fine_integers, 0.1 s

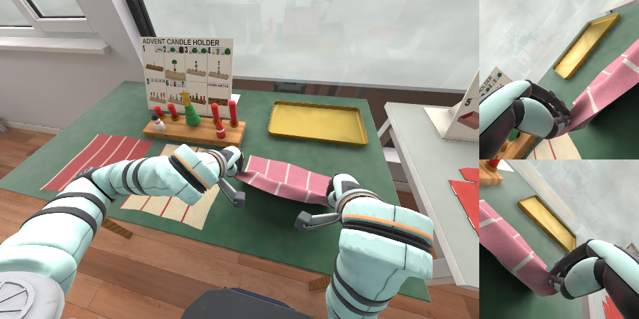R 417 -105 130, 17 -3 -99, 98 -11 17, 0, tips 14 38 102, 17 49 105, 3 47 104. L 442 121 130, 17 -2 -99, -98 11 -17, 0, tips 15 -38 102, 20 -49 105, 4 -49 105. Base. Head 15 38. Camera 199 23 504, 59 20 -78, 25 -97 -6
41653,-10532,13029,22446,19974,1666,0,1360,3793,10185,1737,4881,10457,300,4672,10377,44244,12138,13047,-20089,22582,-1910,0,1509,-3817,10197,1964,-4866,10456,357,-4850,10461,0,0,0,2629,6619

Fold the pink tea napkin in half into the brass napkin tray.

41655,-10515,13105,22445,19973,1664,0,1623,5497,9331,1638,3374,9819,383,4150,10150,44253,12169,13107,-20088,22582,-1910,0,1601,-5635,9254,1671,-3474,9809,404,-4174,10118,1,-8,0,2650,6620
